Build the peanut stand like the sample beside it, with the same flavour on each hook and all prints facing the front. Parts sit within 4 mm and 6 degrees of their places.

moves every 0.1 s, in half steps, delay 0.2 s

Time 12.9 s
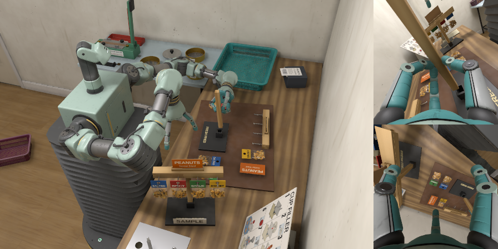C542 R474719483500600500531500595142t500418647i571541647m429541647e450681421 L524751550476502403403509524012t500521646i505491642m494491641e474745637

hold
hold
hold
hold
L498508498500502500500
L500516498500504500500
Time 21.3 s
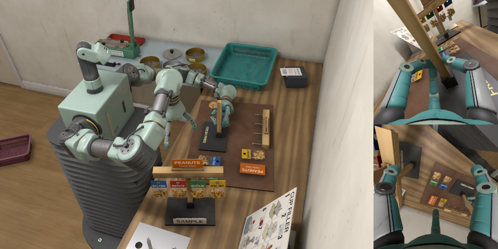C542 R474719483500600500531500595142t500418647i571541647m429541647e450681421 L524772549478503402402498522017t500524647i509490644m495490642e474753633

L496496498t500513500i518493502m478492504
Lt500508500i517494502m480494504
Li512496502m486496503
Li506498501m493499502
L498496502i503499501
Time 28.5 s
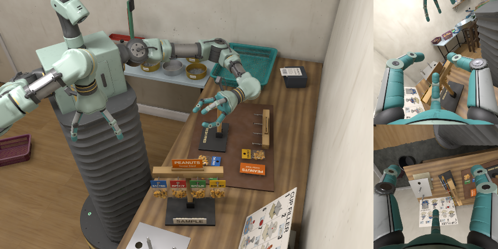C542 R416676445500600500588500548142t500418647i571541647m429541647e359638415 L500698477417503444444498583053t500535647i530482647m470483647e521689580

B494502442
B495502449
B496502456
B497501465
B498501474
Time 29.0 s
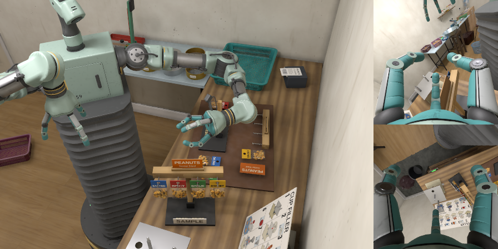C542 R395676443500600500596500528142t500418647i571541647m429541647e332638428 L484697457407503464464498593053t500535647i530482647m470483647e527689550

B499501484
B499500493
hold
hold
hold
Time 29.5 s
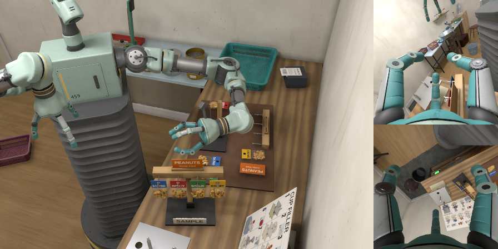C542 R389676443500600500598500521142t500418647i571541647m429541647e323638434 L478698451405503470470498595053t500535647i530482647m470483647e528689538

hold
L519502528505498493500t500503500i503499500m497498500
L544508556513494485500t500504500i504498500m496498500
L569518585520490478500
L580526598525488471500m498499500
L587534604527488471500
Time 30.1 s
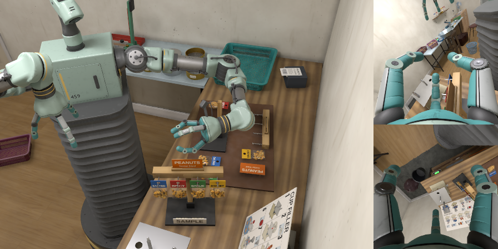C542 R389676443500600500598500521142t500418647i571541647m429541647e322638434 L480698453405505470469498595056t500536647i531482647m469482647e528685542

L589538602529486471500
L590542597529486471500
L590546595529484471500
L590550595529484473500
L588552596532484475500
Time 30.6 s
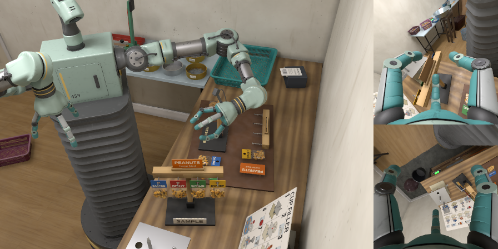C542 R389676444500600500598500521142t500418647i571541647m429541647e322638434 L499706474412531464458487590062t500539647i534481647m466481647e527665558

L588556594532482475500
L588558592531482473500
L588560592529480473500e493478511
L588562590530480475500e493488511
L588564590530480475500
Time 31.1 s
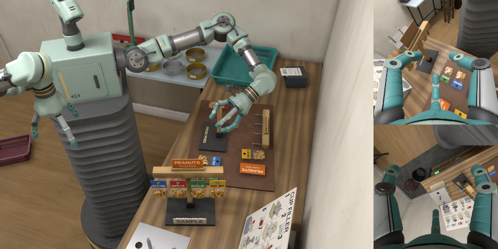C542 R389676444500600500598500521142t500418647i571541647m429541647e322638434 L519719492425554463444477580062t500539647i534481647m466481647e524653563

L587564588530480475500
L585566588530480475500
L583566586530478475500
L583568586530478475500
L583568588529478473500
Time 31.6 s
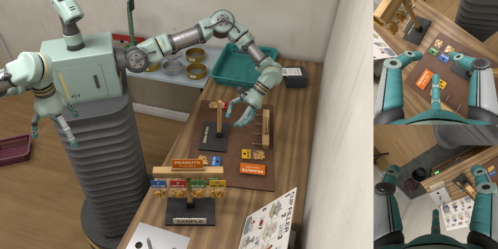C542 R389676444500600500598500521142t500418647i571541647m429541647e322638434 L538733510441574466429473565062t500539647i534481647m466481647e524651565

L583570588529478473500
L583570586527478473500
L581572586527476473500
L581572586527476471500
L579574588527476471500
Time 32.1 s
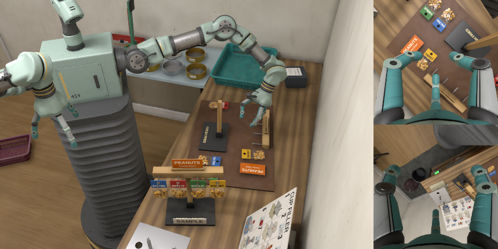C542 R389676444500600500598500521142t500418647i571541647m429541647e322638434 L556748528460588475416476548062t500539647i534481647m466481647e525655563

L577572589527478469500
L573574589527478467500
L569574585527478467500
L556570573525482469500
L542562554519484474500
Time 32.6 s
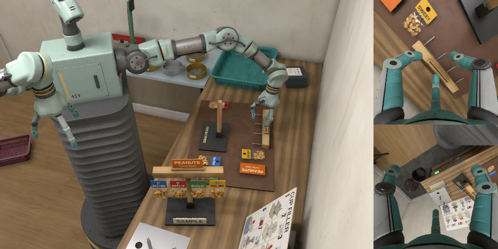C542 R389676444500600500598500521142t500418647i571541647m429541647e322638434 L574764546482598488405486529062t500539647i534481647m466481647e527665560

L524542534512490481500
L512522519
hold
L498500504502500498500
hold
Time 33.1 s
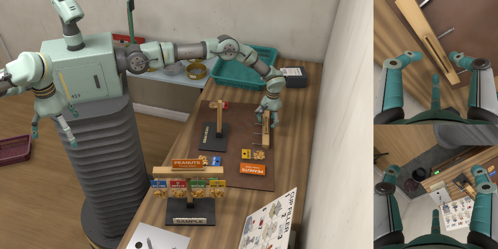C542 R389676444500600500598500521142t500418647i571541647m429541647e322638434 L583776557499600499402499518062t500539647i534481647m466481647e527674559

hold
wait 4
L496496500
hold
hold
hold
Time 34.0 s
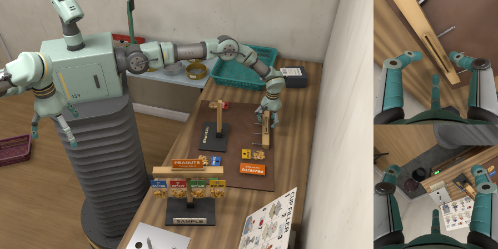C542 R389676444500600500598500521142t500418647i571541647m429541647e322638434 L583777557500600500402500518062t500539647i534481647m466481647e527674558

L494514503
L494530501
L492546501500498500500
L496548500
L496542500
L496534502
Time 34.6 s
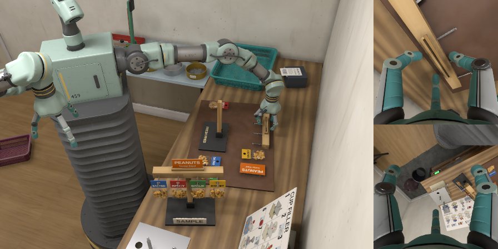C542 R389676444500600500598500521142t500418647i571541647m429541647e322638434 L583782557500600500402500518062t500539647i534481647m466481647e527678558

L496520502
hold
hold
Lt500496500i496502500m504502500
Lt500495500
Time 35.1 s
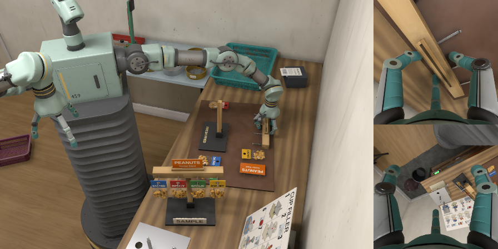C542 R389676444500600500598500521142t500418647i571541647m429541647e322638434 L583788557500600500402500517062t500539647i534481647m466481647e527685556

Lt500495500i495503500m505503500
Lt500495500i495503500m504503500
Lt500495500i496503500m504503500
Lt500495500i495503500m505503500
Lt500495500i495503500m505503500
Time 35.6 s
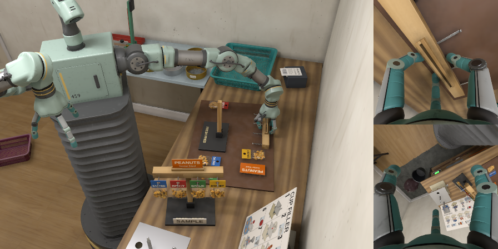C542 R389676444500600500598500521142t500418647i571541647m429541647e322638434 L583788557500600500402500517049t500532647i528484647m472484647e527686556

Lt500500499i499500500m505503500
Lt500501500i501500500m505503500
Lm505504499
Lt500496499i496503498
Lt500489496i488507495m509507495
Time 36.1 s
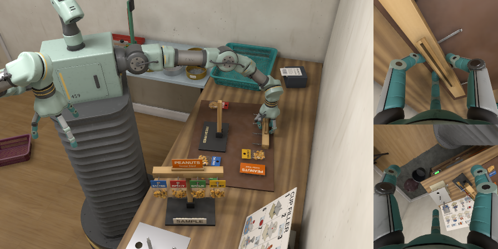C542 R389676444500600500598500521142t500418647i571541647m429541647e322638434 L583788557500600500402500517043t500532647i526485647m477486647e527686556

Lt500483494i481511492m515510492
Lt500482493i484511492m516511491
Lt500482493i490511495m511512493
Li497511497m505512496
Lt500483494i499511498m503512497
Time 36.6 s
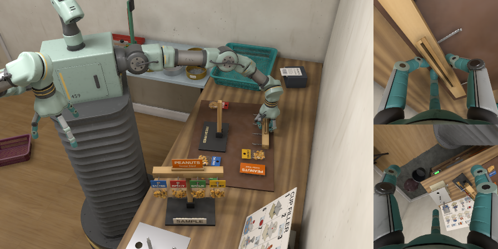C542 R389676444500600500598500521142t500418647i571541647m429541647e322638434 L583788557500600500402500517028t500530646i513487643m488488643e527686556

L496490502i499512498m502513497
L496484502
L496476502i491509495m509510494
L496468500
L496460500
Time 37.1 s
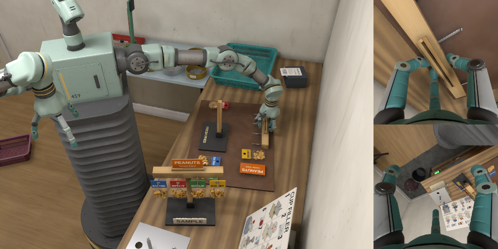C542 R389676444500600500598500521142t500418647i571541647m429541647e322638434 L583788557500600500402500517028t500531647i514489643m488489643e527685557

L498454500
L496462502
L496472502
hold
hold
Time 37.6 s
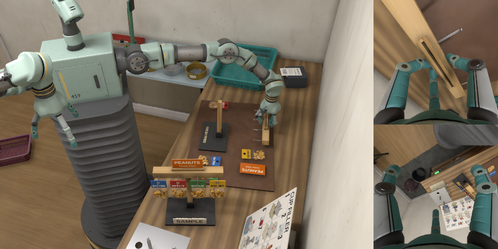C542 R389676444500600500598500521142t500418647i571541647m429541647e322638434 L583780557500600500402500517025t500531647i510488643m491488642e527677558

hold
hold
L495486494492510503500
L493476489487522507500
L490468477479532508500
L487468467475538511500
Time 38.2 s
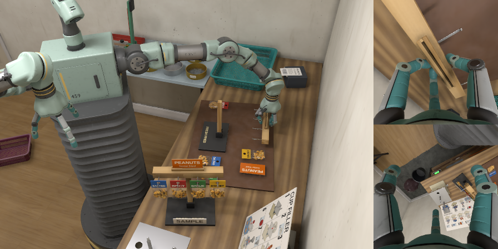C542 R389676444500600500598500521142t500418647i571541647m429541647e322638434 L582779556499600498402499520025t500531647i510488643m491488642e527676558

L484472457473540509500
L483474451473540509500
L483476447473540507500
L482476446470540505500
L482476446470540503500
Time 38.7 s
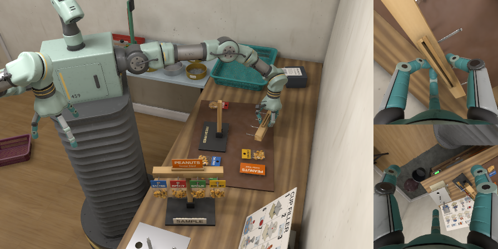C542 R389676444500600500598500521142t500418647i571541647m429541647e322638434 L580774548490598483411499545025t500531647i510488643m491488642e527676558

L482476446470540501500
L482476446470540499500
L482476446468540499500
L482476446468540497500
L480476446468538497500i496509496m505510496
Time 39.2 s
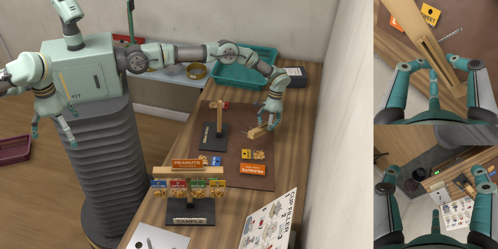C542 R389676444500600500598500521142t500418647i571541647m429541647e322638434 L577770536481592467427509568025t500531647i510488642m491488642e527678557

L481476448467538495500
L479476448467538493500
L475476448467538491500
L473476450467536489500
L471476451467536489500
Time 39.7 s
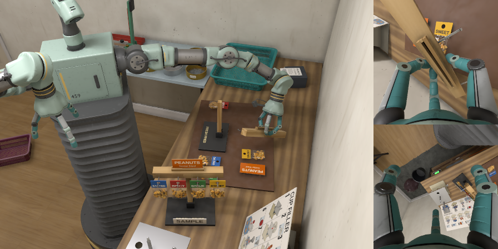C542 R389676444500600500598500521142t500418647i571541647m429541647e322638434 L574766524472584453448528581025t500531647i510488642m491488642e527682555

L469476451467534487500
L465478451467534487500
L461480452466532485500
L457480454464532484500
L453482455464532484500
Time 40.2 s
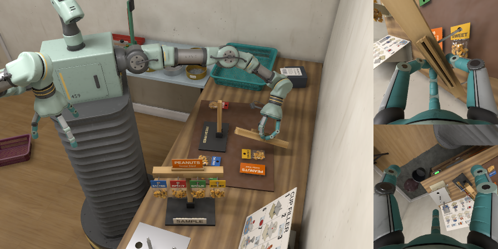C542 R389676444500600500598500521142t500418647i571541647m429541647e322638434 L568762514465574442472551582025t500531647i510488642m491488642e527682555

L449484455464532484500
L445486457466530481500
L439488458466530479500
L435490458466528479500
L429494459464528480500
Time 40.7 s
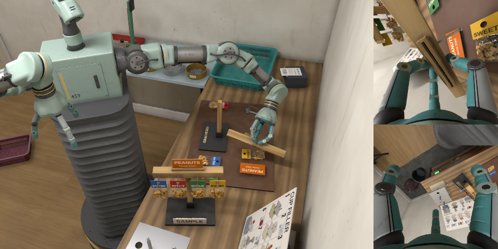C542 R389676444500600500598500521142t500418647i571541647m429541647e322638434 L559759504460564434495570571025t500531647i510488642m491488642e528678556

L426498461464526478500i496510496m504511495
L422504464464526478500
L418508464465526475500
L418514468465524475500
L423518472465524475500
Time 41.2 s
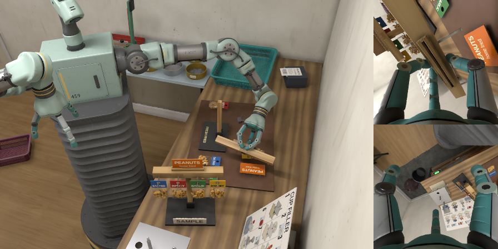C542 R389676444500600500598500521142t500418647i571541647m429541647e322638434 L544759495455552427521585548024t500531647i510489642m491488642e528675557

L440522480468520477500
L459524488474516481500
L478518496482510486500
L488510501491506491500
hold
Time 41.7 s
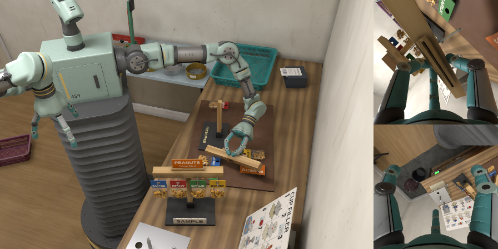C542 R389676444500600500598500521142t500418647i571541647m429541647e322638434 L532763490452543424539588525024t500531647i510489642m491488642e528678556

L496498502498502498500
hold
L498496500
hold
hold
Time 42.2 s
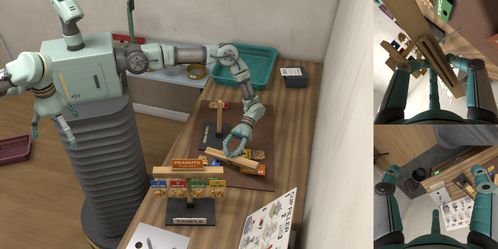C542 R389676444500600500598500521142t500418647i571541647m429541647e322638434 L530764490451542423543588520024t500531647i510489642m491488642e527680556

hold
L500502504
L503510506502500498500
L505516508
L507518505
L507518505
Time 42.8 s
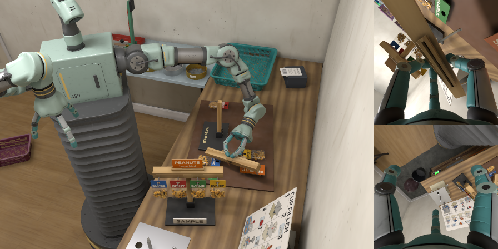C542 R389676444500600500598500521142t500418647i571541647m429541647e322638434 L531766490451542424543588521024t500531647i510489642m491488642e527681556

L507514505i497510496m503511496
L504510504
L502506504
L505500506
L509498509
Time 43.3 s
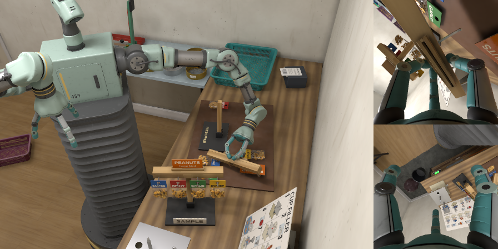C542 R389676444500600500598500521142t500418647i571541647m429541647e322638434 L533770490451543424544587521024t500531647i510489642m491489642e527685555

L513496511
L515496511
L513492507502498498500i495508496m505509496
L508488501507498493500
L502478498515496488500
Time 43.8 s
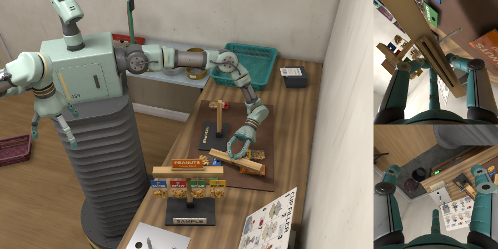C542 R389676444500600500598500521142t500418647i571541647m429541647e322638434 L535770492451543424544587521024t500531647i510489642m491489642e527687555

L498468496520494482500
L490460503526490477500
L485456510532490475500e495394535
L474452525534490474500
L466450540532490475500
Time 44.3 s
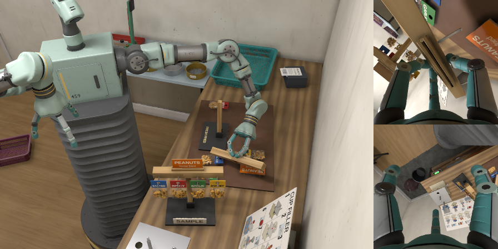C542 R389676444500600500598500521142t500418647i571541647m429541647e322638434 L536766492460557428551579533024t500531647i510488642m491488642e528676557

L453450555524492481500
L444448558513496489500
L435450549
L431454537
L448468523
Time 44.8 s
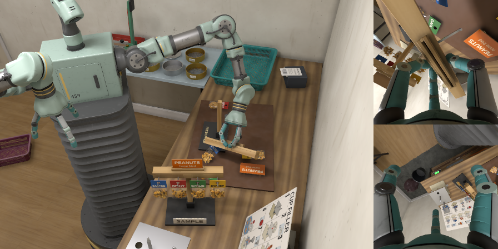C542 R389676444500600500598500521142t500418647i571541647m429541647e322638434 L530758499472573437558565549024t500531647i510488642m491488642e524654565

L469482511
hold
L494496503
hold
hold
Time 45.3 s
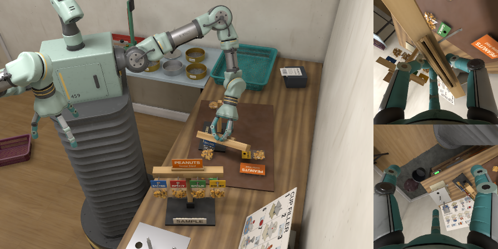C542 R389676444500600500598500521142t500418647i571541647m429541647e322638434 L521752504473573438559564549024t500531647i510488642m491488642e521647570

hold
L479486494
L462478484
L453474471
L454474464
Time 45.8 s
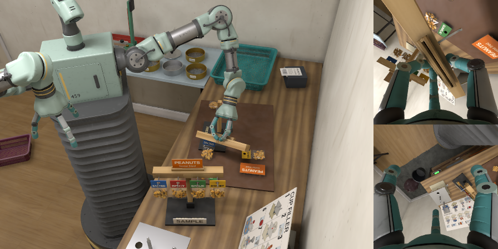C542 R389676444500600500598500521142t500418647i571541647m429541647e322638434 L520752503472573438559564549024t500531647i510488642m491488642e521647570

L462474466
L471472469
L478468478
L484462485i496509496m504511496
L489460493
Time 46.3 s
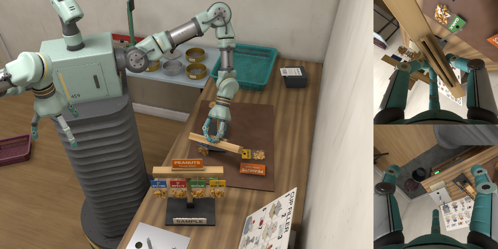C542 R389676444500600500598500521142t500418647i571541647m429541647e322638434 L512747496472573438559564549024t500531647i510488642m491488642e520644569

L496458498
L510446501
L526432503
L537422504
L541416506
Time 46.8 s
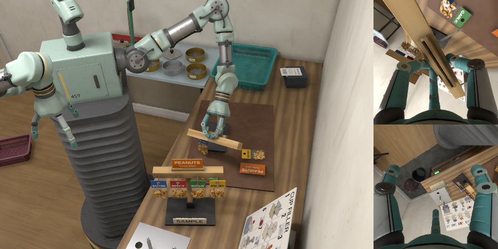C542 R389676444500600500598500521142t500418647i571541647m429541647e322638434 L512739495472573438559564549024t500531647i510488642m491488642e518637569

L541414506
L541414506
L541414504
L541416504
L543414504
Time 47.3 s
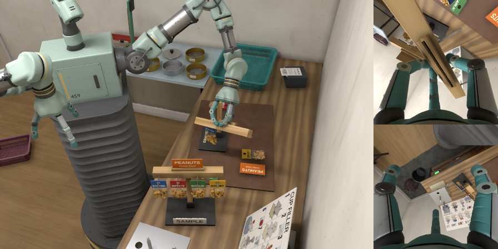C542 R389676444500600500598500521142t500418647i571541647m429541647e322638434 L520724496472573438559564549024t500531647i510488642m491488642e511623566

L543416506
L541416506
L537422506
L527442505
L514464503
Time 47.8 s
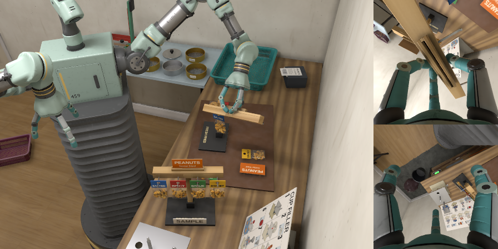C542 R389676444500600500598500521142t500418647i571541647m429541647e322638434 L530706496472573438559564549024t500531647i510489642m491488642e505614564

hold
L500492502
hold
hold
hold
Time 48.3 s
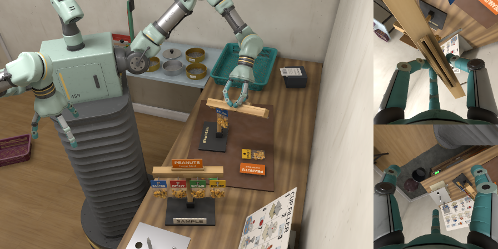C542 R389676444500600500598500521142t500418647i571541647m429541647e322638434 L533700496472573438559564549024t500531647i510489642m491488642e503612563

hold
hold
hold
hold
hold
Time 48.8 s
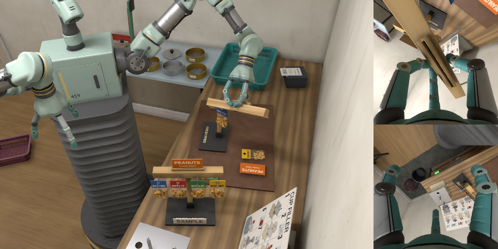C542 R389676444500600500598500521142t500418647i571541647m429541647e322638434 L533700496472573438559564549024t500531647i510489642m491488642e503612563

hold
hold
hold
hold
hold
